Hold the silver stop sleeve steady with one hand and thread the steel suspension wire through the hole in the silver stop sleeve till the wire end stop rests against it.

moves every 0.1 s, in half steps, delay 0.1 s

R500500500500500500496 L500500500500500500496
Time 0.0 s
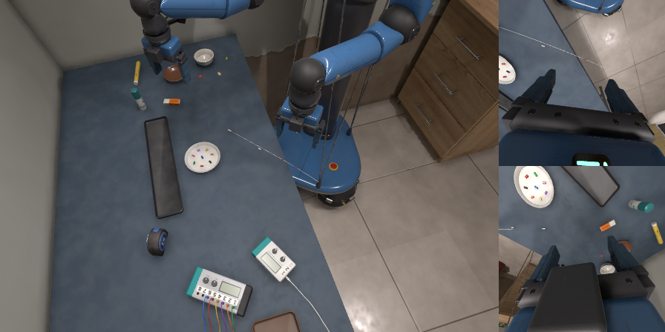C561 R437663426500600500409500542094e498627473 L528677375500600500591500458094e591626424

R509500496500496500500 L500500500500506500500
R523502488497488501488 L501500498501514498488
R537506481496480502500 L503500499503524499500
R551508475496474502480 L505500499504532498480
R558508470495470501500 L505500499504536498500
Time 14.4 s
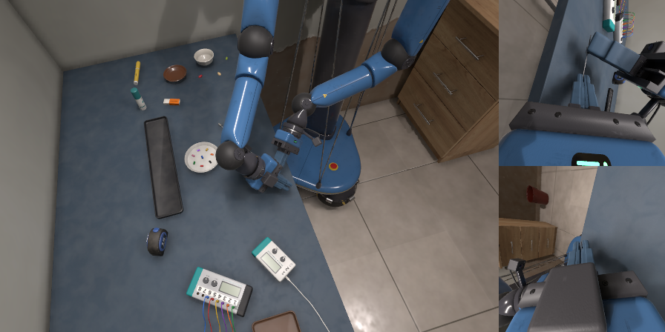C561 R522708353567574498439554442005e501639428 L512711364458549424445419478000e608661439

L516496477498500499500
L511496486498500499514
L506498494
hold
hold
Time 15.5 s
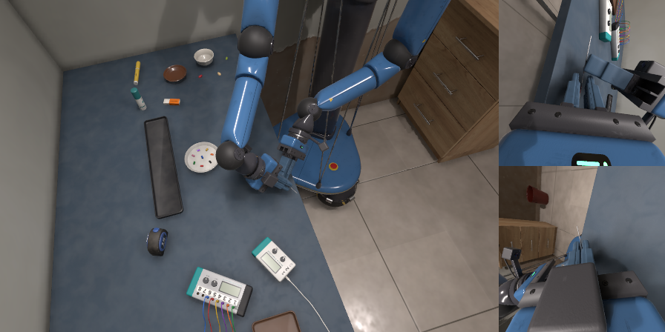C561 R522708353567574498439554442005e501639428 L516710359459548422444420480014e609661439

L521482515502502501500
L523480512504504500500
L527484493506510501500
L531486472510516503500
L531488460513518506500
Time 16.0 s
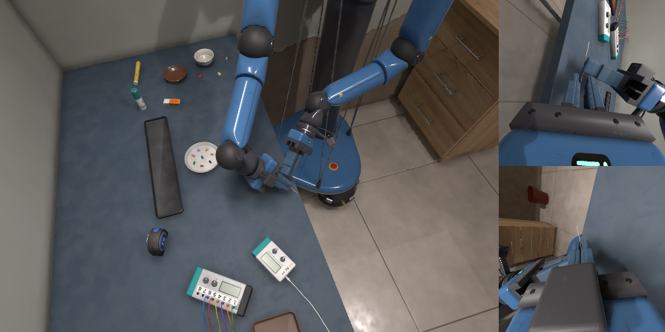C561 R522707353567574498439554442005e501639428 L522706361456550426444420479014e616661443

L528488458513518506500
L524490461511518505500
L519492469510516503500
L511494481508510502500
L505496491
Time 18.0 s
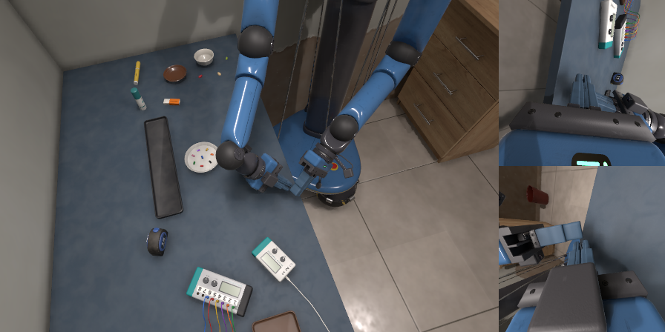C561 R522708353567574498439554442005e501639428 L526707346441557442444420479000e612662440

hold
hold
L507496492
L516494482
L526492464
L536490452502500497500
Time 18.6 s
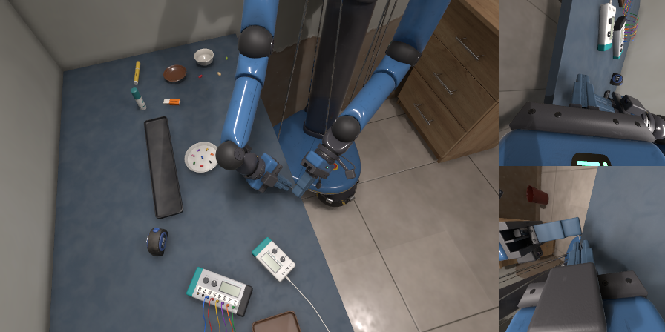C561 R522708353567574498439554442005e501639428 L528706344441557442444420479000e612662439

L544488440506500494500
L550486432510500492500
L554488430514498488500
L554492430518498485500
L554496427521498485500
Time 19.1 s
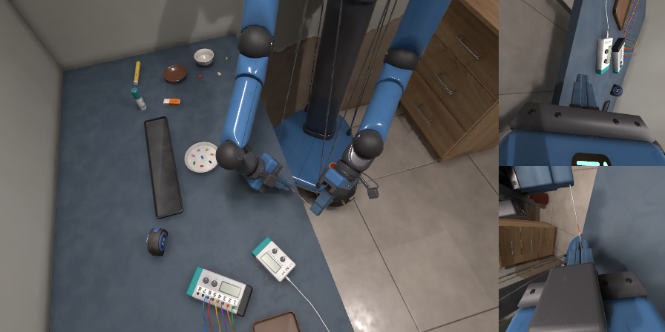C561 R522708353567574498439554442005e501639428 L540703328445564447439425473000e608661430

L554498427521498485500
L555498428520496486500
L555498428519496488500
L554498430518496490500
L553500432517496492500
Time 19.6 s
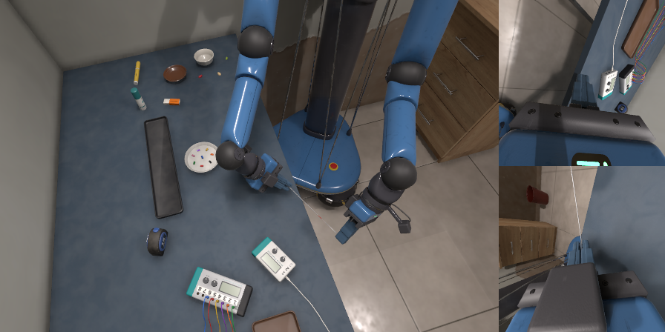C561 R522708353567574498439554442005e501639428 L555703307455579459431440459000e603655408

L546500439516496493500
L540498449513498494500
L532498459510498495500
L523498470509498496500
L516498482507498497500
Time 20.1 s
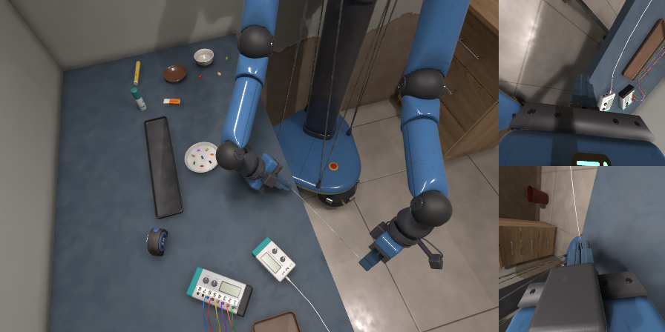C561 R522708353567574498439554442005e501639428 L566703292461587470429451450000e604644388

L510500487
L506500494
hold
hold
hold
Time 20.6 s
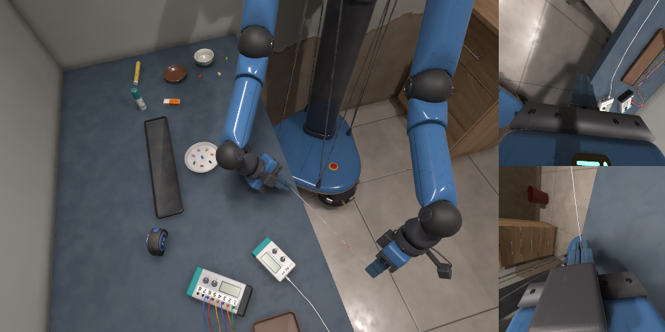C561 R522708353567574498439554442005e501639428 L569703288462588472429453448000e604640383

hold
hold
hold
hold
hold
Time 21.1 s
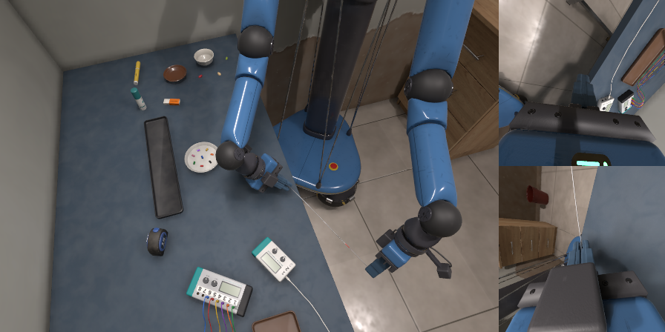C561 R522708353567574498439554442005e501639428 L569703289462588472429453447000e604640383

hold
hold
hold
hold
hold
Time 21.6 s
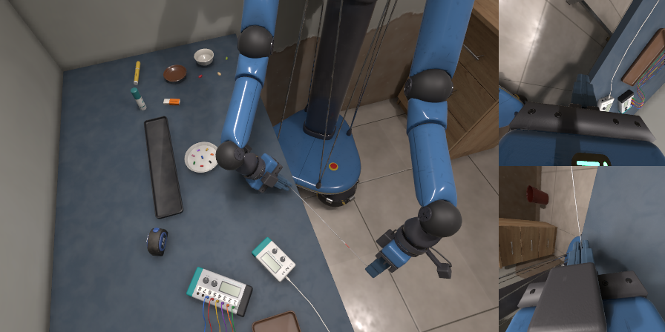C561 R522708353567574498439554442005e501639428 L569703289462588472429453448000e604640383

hold
hold
L502498497
L504498493
L504498493
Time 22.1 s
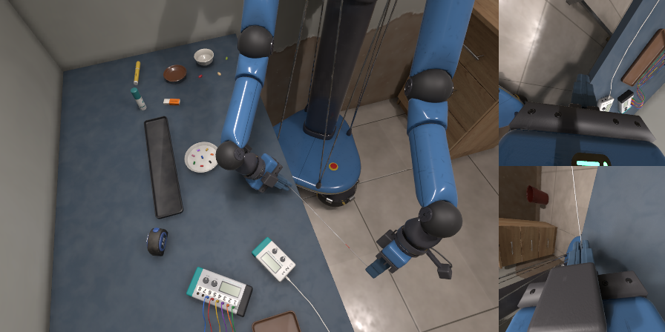C561 R522708353567574498439554442005e501639428 L569703288462588472429453448000e604640383

R499498502 L501500498
R491498511498502503500 L492500509502500497500
R481500524496502507500 L479500523503502495500
R469502540491504511500 L464498537505502491500
R459500552489506514500 L452498548507502488500
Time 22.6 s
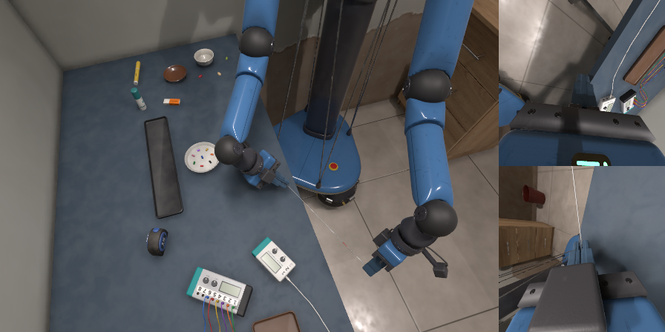C561 R519708356564576495436550441005e501643433 L567703290464590474427456447000e603640383

R451500566487508518500 L441498558510504487500
R444500573486510519500 L434502566511504486500
R441502574487510522500 L431502568511504486500
R441502574488508523500 L431504568511504486500
R441504574488508523500 L432506566512504484500
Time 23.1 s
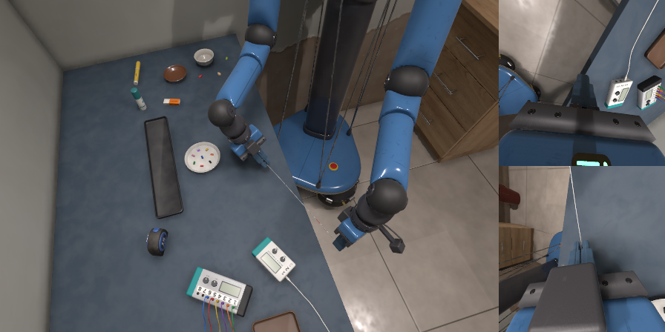C561 R504708375548585480424529442005e505657459 L549703307476596484421471446000e594644391

R441506574488510523500 L432506566510504483500
R442508572490510524500 L431510568509504485500
R442508572492508525500 L432514569511504486500
R442512572497506524500 L434520566512506484500
R445516567502506520500 L437524562509506485500
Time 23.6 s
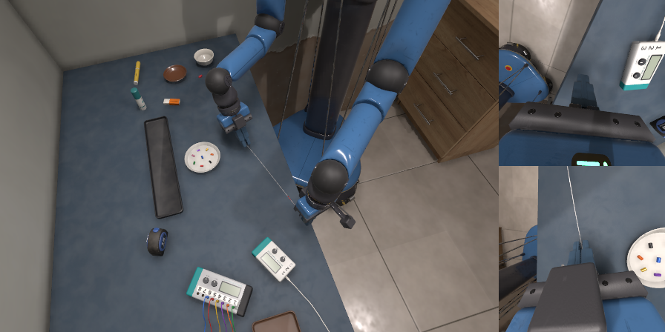C561 R488709395526591468415505447005e512661481 L531706326491599494416489447000e583643395

R455518555508504514500 L447526552507504488500
R468518541511502509500 L463528538505502491500
R480514525510502506500 L478524521505500496500
R490512513509502505500 L488522512504500498500
R495510504507500504500 L495516504
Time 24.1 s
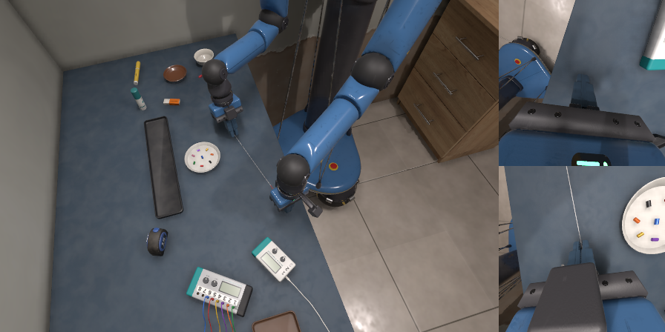C561 R479714407515595474414500450005e516662487 L520714337500600500414500449000e573638395

R499506502505500503500 L499510502500500500516
R500502500
L500500500
hold
hold
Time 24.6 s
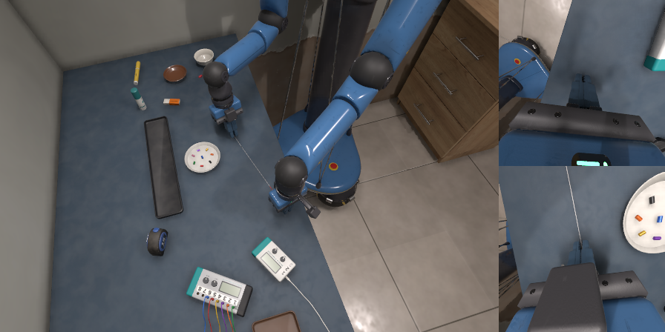C561 R478715407513596477414500450005e516662487 L520716337500600500414500449011e571637395

hold
hold
hold
R499500502 L500486500
R500500504 L500470500500500500518
R500500504 L500450500
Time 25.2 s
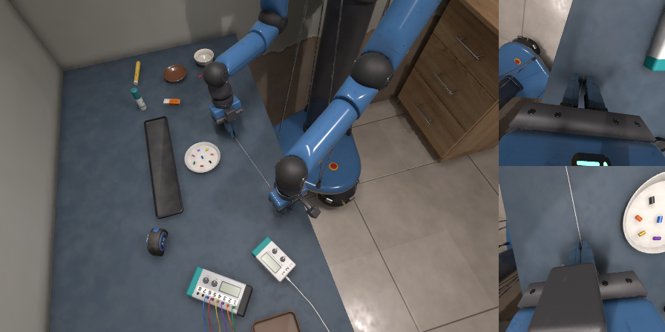C561 R478715407514596477414500450005e516662487 L520715337500600500414500449016e572637395

L502434501500500500534
R499498502 L502430501
R499498502500500500510 L500438500
L500464500
L500488500
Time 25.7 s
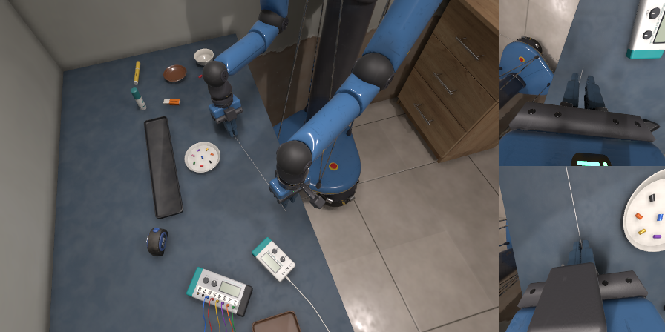C561 R478715408514596477414500450005e516662487 L520698337500600500414500449016e573640397

hold
hold
hold
R500498500
R500488500
